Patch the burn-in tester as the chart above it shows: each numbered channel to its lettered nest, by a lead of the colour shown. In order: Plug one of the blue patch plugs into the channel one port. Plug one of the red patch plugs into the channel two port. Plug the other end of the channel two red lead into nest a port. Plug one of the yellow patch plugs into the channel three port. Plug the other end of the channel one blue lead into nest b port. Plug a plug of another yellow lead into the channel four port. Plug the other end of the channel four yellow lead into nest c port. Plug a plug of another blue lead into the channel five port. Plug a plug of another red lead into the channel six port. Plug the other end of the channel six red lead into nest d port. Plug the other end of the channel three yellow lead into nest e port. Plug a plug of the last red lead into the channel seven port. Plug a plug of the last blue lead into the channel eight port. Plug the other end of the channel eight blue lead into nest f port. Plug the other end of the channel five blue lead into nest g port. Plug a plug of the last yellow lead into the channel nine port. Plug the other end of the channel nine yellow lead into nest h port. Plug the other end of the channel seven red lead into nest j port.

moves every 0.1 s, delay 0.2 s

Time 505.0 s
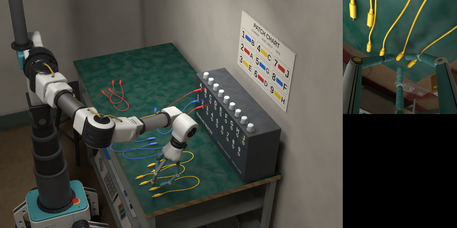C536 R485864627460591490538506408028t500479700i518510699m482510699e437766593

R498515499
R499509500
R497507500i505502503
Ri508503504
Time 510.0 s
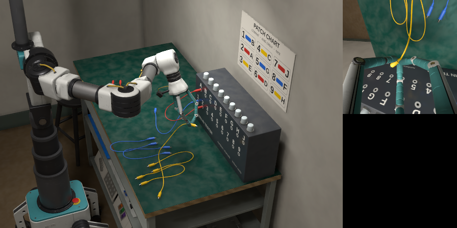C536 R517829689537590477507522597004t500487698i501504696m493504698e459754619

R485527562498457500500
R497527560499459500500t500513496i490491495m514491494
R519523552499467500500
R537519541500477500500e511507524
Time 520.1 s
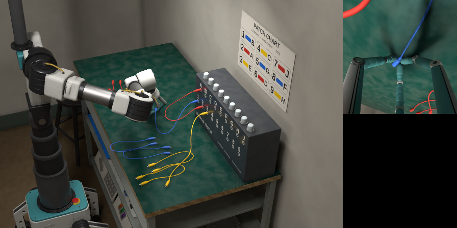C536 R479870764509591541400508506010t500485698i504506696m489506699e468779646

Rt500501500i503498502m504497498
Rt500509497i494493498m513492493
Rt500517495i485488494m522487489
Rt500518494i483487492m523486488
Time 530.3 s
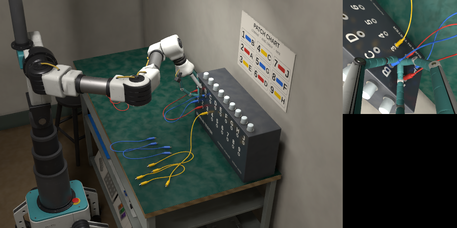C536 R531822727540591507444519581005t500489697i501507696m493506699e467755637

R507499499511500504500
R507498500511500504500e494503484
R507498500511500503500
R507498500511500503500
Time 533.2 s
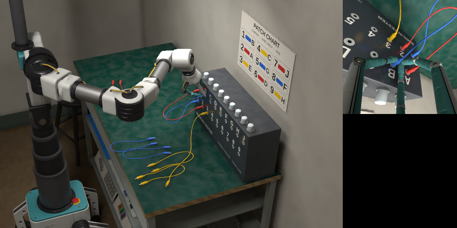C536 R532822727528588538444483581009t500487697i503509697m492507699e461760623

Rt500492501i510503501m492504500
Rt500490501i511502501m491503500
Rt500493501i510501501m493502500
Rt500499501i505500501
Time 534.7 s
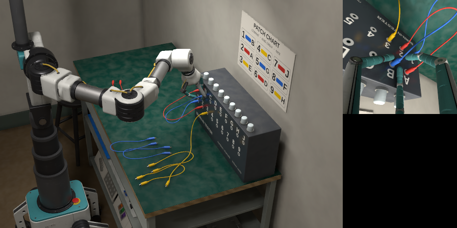C536 R531821727528588538444483581029t500479699i518511699m481510700e461760622

R448480476498525500500e484491474
R450491471497534499500e486495478
R458504469496540500500e492498488
R467512470496543500500e499502499
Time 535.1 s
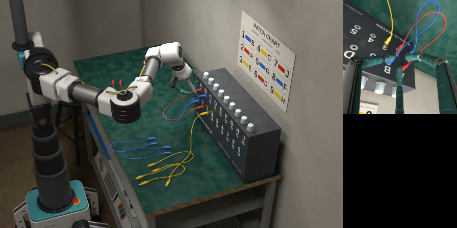C536 R518814719536589529464485592028t500480699i518511699m482510700e456757614

R473517470496545501500e503503504
R476519471496545501500
R478519470496545501500
R478519470496545501500
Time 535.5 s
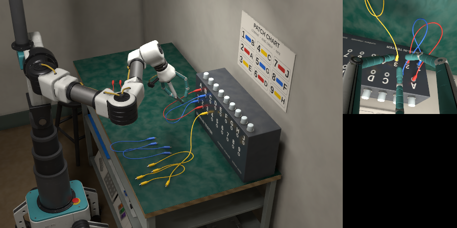C536 R510818710544590509504488599028t500480699i518511699m482510700e457757615

R479520470496545501500
R479520470497545502500
R480520470497545502500e506505511
R481520469497545503500e504494507
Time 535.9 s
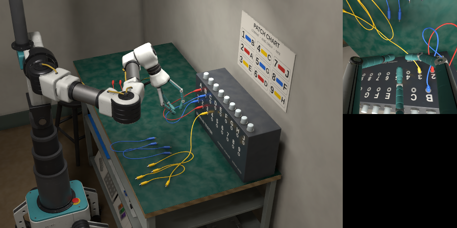C536 R502825697539590482555492583028t500480699i518511699m482510700e460760620

R481520469497545503500e503485505
R482519468498545503500e500484500
R482519467499545503500e498483498
R482519466499545503500e495491491
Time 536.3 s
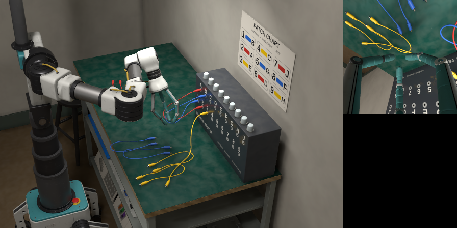C536 R496831687525590466585496553028t500480699i518511699m482510700e461757622

R482519466499545503500e493498487
R482520466500545503500e490506482
R482519465500545503500e487508477
R482520465501545503500e483509472
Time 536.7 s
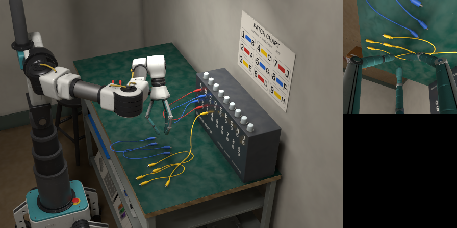C536 R489838676503591458600499506028t500480699i518511699m482510700e459756619

R481520463501545503500
R482520463501544503500
R481520463502544502500
R480521462502543502500
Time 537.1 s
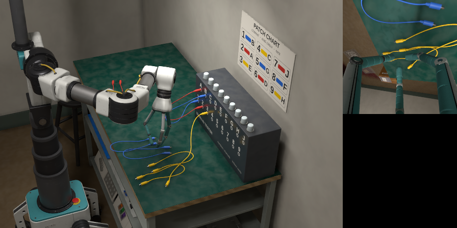C536 R483844664480591463591503458028t500480699i518511699m482510700e454758611

R478526461502540501500
R477531461502535501500
R479532467501524501500
R482529475
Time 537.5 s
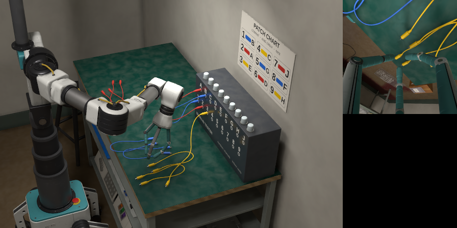C536 R475852653464591478563506422028t500480699i518511699m482510700e444762599

R488520486500505500500
hold
R497503498
hold
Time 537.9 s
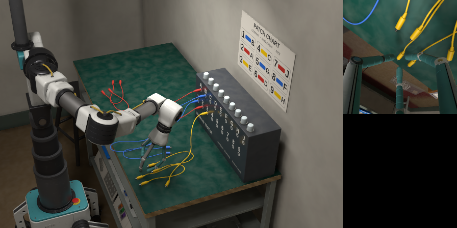C536 R470861646460591485549507413028t500480699i518511699m482510700e438764594

hold
hold
R497508499500501499500
R496516497500502499500
R496521497
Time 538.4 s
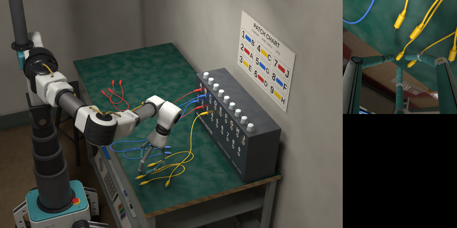C536 R470862645461591485549507413028t500480699i518511699m482510700e438764594

R497520498
R498515500
R499510500
hold
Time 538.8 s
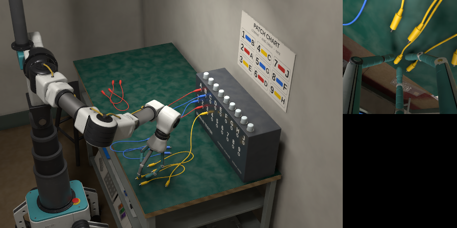C536 R469868645461591486548507412026t500480699i515510698m482510700e438766594

Ri508502504
R497503500500500500500i511503505
Ri513504506
Ri516505506
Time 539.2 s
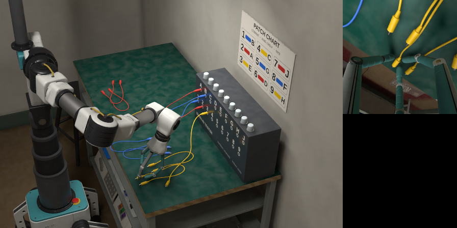C536 R470869645461591486548507412022t500480699i509507696m482510700e438766594

Ri518506507
Rt500502500i510502505m503499500
R497505499t500505500i504500504m505498500
R496507499i503500503
R495510499t500505500i502500503m505498500
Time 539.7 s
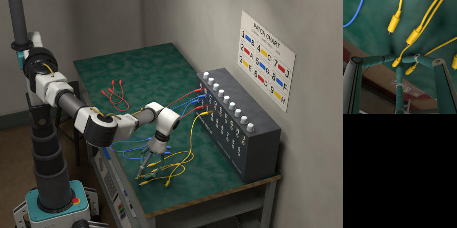C536 R470869645462591486548506412020t500481699i509507696m483509700e438766594

R495513499t500504500i503500503m504498500
R495513498i503499503m504497500
Rt500499501i506501503m501499500
R496513497t500506499i498496500m510494496
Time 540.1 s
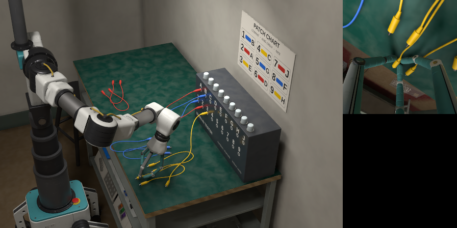C536 R470870645462591487548507413010t500486698i504505696m488507700e438766594

Rt500513496i489491495m519488491
Rt500519493i483487491m525485487
Rt500518494
Ri485488492m522486489
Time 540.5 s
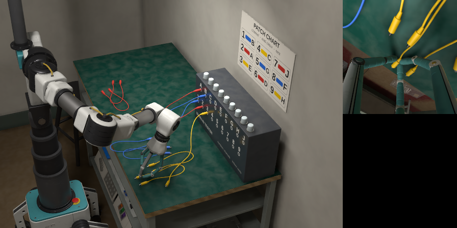C536 R469870645461591487548508413005t500487697i502504696m493506698e438767594

Rm521487490
hold
hold
R498504498499500500500t500508498i493495497m511493496
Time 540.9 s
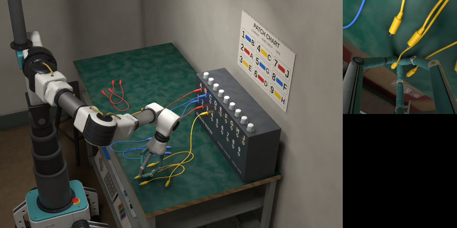C536 R469870645461591487548508413002t500488696i501502695m493505697e438767594

R499498500500500500500t500501500i500500501m500500501
R499497501t500499500i501500500m499501500
Rt500499500i501501500m499501500
Rt500498499i502501499m499501499
R498497502t500498500i503501500m498501500
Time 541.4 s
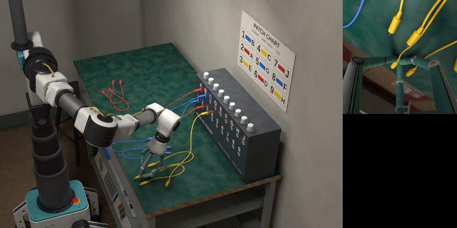C536 R469870645461591488548509413007t500486696i502504695m491506698e438767594

Rt500498500
Rt500497502i508504502m494503501
Rt500496502i511505503m494503501
Rt500498502i511505503m494503501
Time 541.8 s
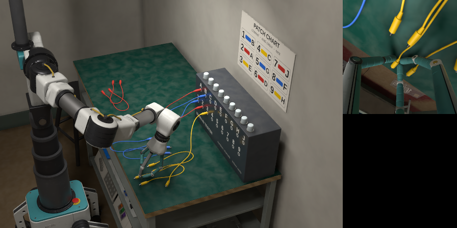C536 R469870645461591487548508413012t500483697i505505696m488507698e438766594

Ri512505504
R500500501i513505504
Ri514506504
Ri515506505
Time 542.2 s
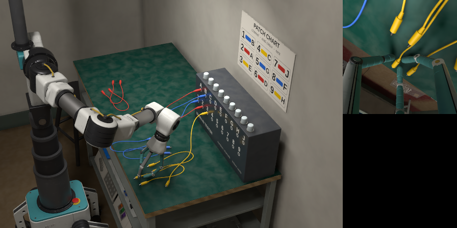C536 R469869646461591487548508413021t500481699i510507696m483510699e438766594

Ri516506505
Ri517507505
Ri518507505
Ri519507506
R499500500i519507506m500499500
R499498500i520507506
R499496500i520508506
R499494501i520508505
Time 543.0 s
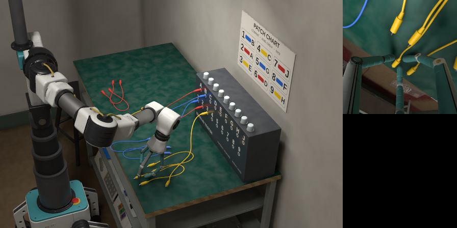C536 R469868646461591487548508413023t500481699i512508698m483510699e438766594

R499494501i519508505
hold
Ri512505503
R499500500i509504502
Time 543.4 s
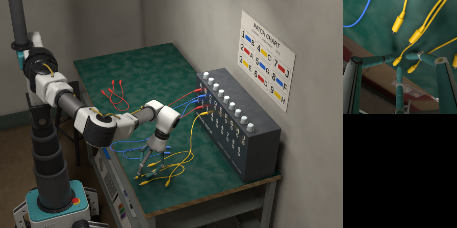C536 R469867646461591487548508413029t500481699i522512701m483510699e438766593

Ri507503501
Ri506503501
Ri504502501
R497500499499501500500i503502500
R494500497499503500500i502501500
R492503496499504500500i500501500
R493508497i498501500
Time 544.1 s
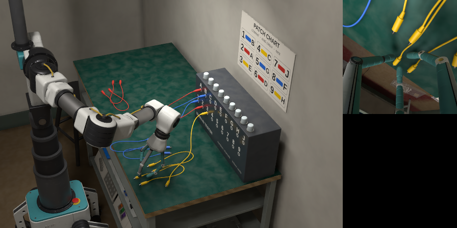C536 R469867646461591487547508412030t500481699i523512700m483510699e437766593

R495511499i497500500
R497511500i498500500
hold
Ri505502503
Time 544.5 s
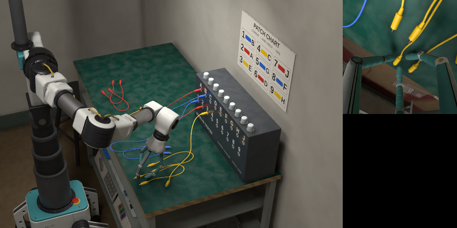C536 R468868645461591488545507411024t500481699i514509697m483510699e437766593

hold
Ri510504505
R497503500i512504505
Ri513505506
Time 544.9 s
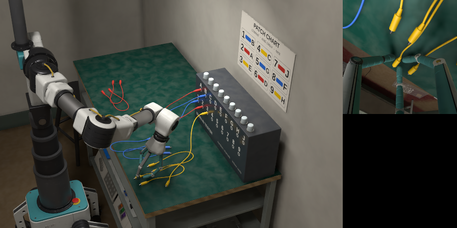C536 R468869645461591488545507411021t500481699i509507696m483510699e437766593

Ri515505506
R496504499t500503501i505501505m504498500
R495506498i503500504
R494509498t500503500i503499503m504498500
R494512498t500505500i502499503m504498500
R495513498t500504500
R495513498t500498501i507502503m504498500
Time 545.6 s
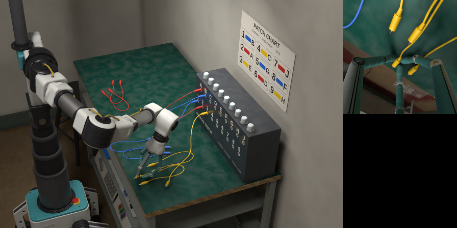C536 R468870645461591488545507411012t500484699i505505696m487507699e437766593

R496513497m504498500
R496513497t500498501i506500503m501500500
Rt500506499i497495500m509495496
Rt500514496i488490495m518489491
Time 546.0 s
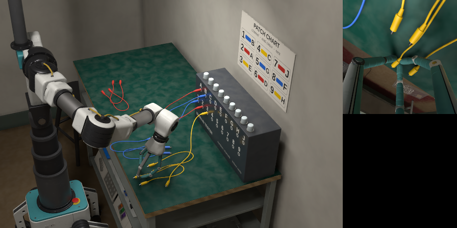C536 R468870645461591489545508411008t500485698i503505696m490506700e437767593

Rt500519494i482487491m523486488
Ri483487492
hold
Rt500517495
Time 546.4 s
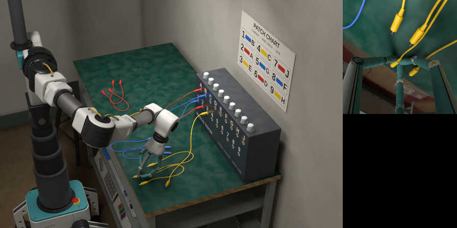C536 R467870645461591489545509411005t500486696i501504696m493505698e437767593

hold
R497506497
R498497497
R500481498498498500500
R501460499499495499500
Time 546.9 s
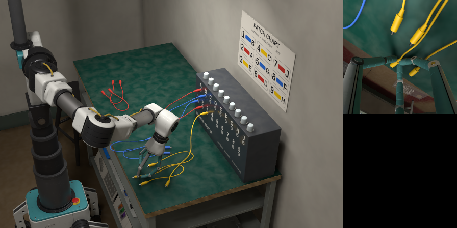C536 R467870645461591489545509411004t500486696i501504696m493504698e437767593

R505440503500489499500t500514496i488490494m518489492e497484497
R509428504500483500500t500511497i491492496m514492494e500482499
R513425504500477501500e506481504
R517424504500474501500t500513496i490491495m516491493e510482508
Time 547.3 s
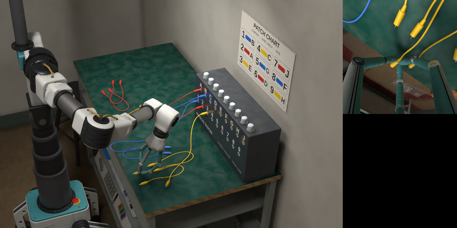C536 R469859644462591486551508414005t500486697i501504696m493504698e435763591

R518423504501472501500t500515495i487489493m518489491
R519423504501471501500t500512496i491491495m514491493
R519425504501472501500
R518431503500473502500t500513496i490491495m516490493
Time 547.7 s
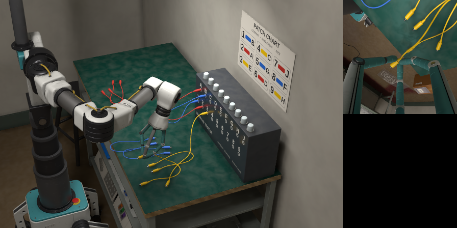C536 R475835645467592477572509431005t500486698i501504696m493505698e438757594

R517435503500474502500t500512496i491491495m514491493e508458513
R517434503500474502500e505447514
R517430503501473501500e500437515
R518425502500472501500e496434517
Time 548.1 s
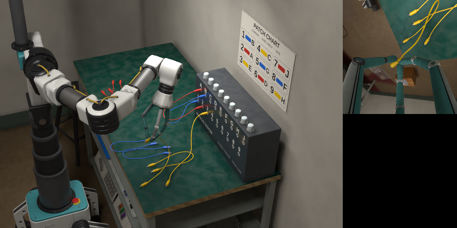C536 R481814645474591469589511456005t500486698i501504696m493505698e442747598

R519424502500472501500e492435518
R520423502500471501500e490439519
R520423502500470502500e487442520
R520423503500469502500e486448520
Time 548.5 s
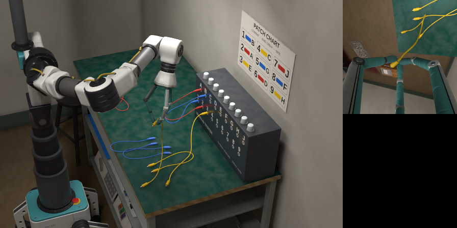C536 R488791645483591463598512484005t500486698i501504696m493505698e440726604

R520424504500467502500e486454520
R520429508499464502500e488463518
R521437511499461502500e492473515
R519458518499459502500e497486510
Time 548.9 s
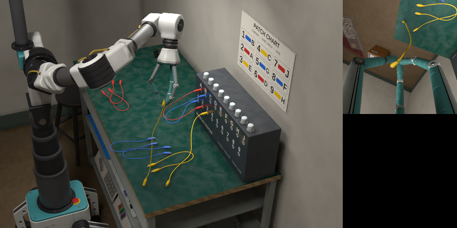C536 R496767646494591459597514518005t500486698i501504696m493505698e436710610

R517481524499458502500e501498503
R514512530499458502500e505509497
R511535535498459501500i491492496e509518493
R508553537498461501500e511523491
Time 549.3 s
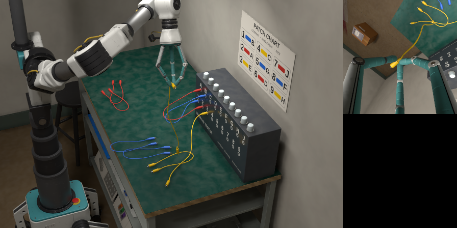C536 R504756653512591460576517562005t500486698i501504696m493505698e436707613

R506561538499464501500e512525492
R504565538499467501500t500514495i489490494m517490492e513526493
R503567537499469501500t500516495i486489493m519488491e514526495
R502568537499470501500t500515495i487489493m517489491
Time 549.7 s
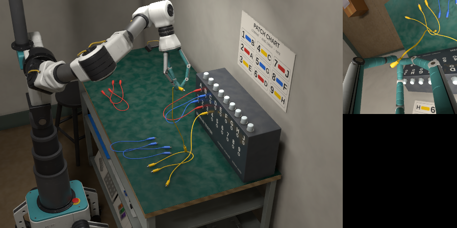C536 R508771663525590465549519585005t500486698i502504697m493505698e439713612

R502569536499470501500t500512496i491491495m514491493e519536496
R503568536499470501500t500514495i488490494m517490492e519538496
R503568535499470501500t500512496i491491495m514491493e520542498
R505567536499470500500e520544500
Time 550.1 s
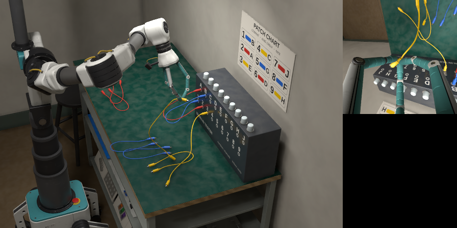C536 R510796676535590474514522596005t500487698i501504696m493505698e446722612

R506567536499470500500e519542503
R507567536499470500500t500513496i489490495m515490493e517538504
R508567536499471500500t500515494i487489493m518489491e517541506
R513565536499472500500t500517494i485488492m520487490
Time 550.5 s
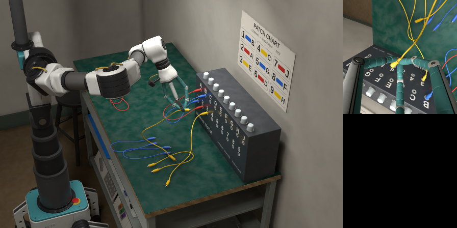C536 R513815687540590484486523596005t500487698i502504696m493505698e452734615

R520561536500473500500t500518493i483487491m521487489
R533548534500478499500
R544534530500484499500
R545519524
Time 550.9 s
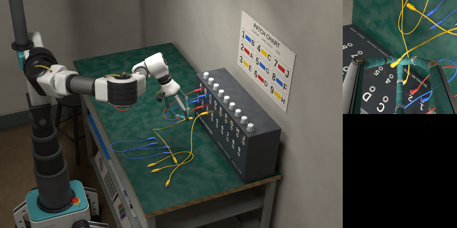C536 R518835699543590495458525587004t500487697i501504696m493505698e459745620

R539509519
R525502512e507500514
Rt500512496i490491495m515491493
Ri491491495m514491493
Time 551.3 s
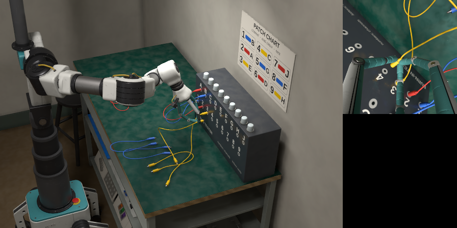C536 R532842707543590499449525583004t500487697i501504696m493505698e463747629

hold
hold
hold
Rt500514495i488490494m516489492
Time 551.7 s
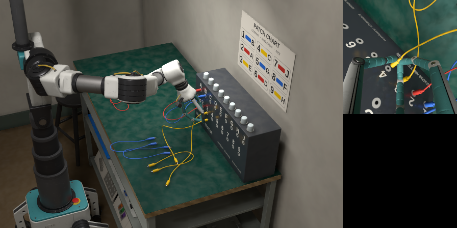C536 R534842707544590500449525583005t500487697i501505696m493505698e464747629

R501498501500499500500t500516494i486488492m519488490
R503498502t500517494i485488492m520487490
R505498502
R506498503
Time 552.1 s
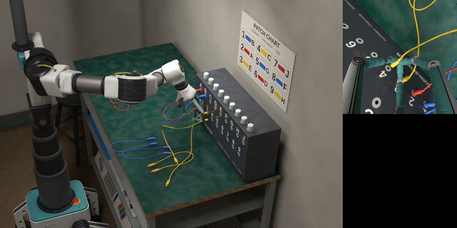C536 R534842707544590500449525582004t500487697i501504696m493505698e464747630

R506498503
R506498503501500500500
R505498502503500501500
R505498501505500502500
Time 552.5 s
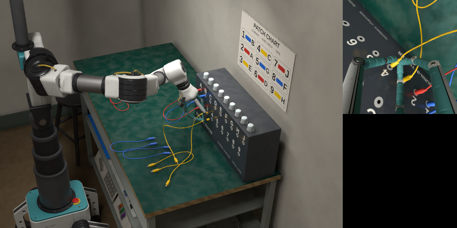C536 R536842708544590500449525582004t500487697i501505696m493505698e464747631

R504498500508500503500
R505498500509500503500t500519493i482486490m523486488
R505498500510500504500t500522491i479484488m526484486
R505497500511500504500t500524490i475482486m529482484
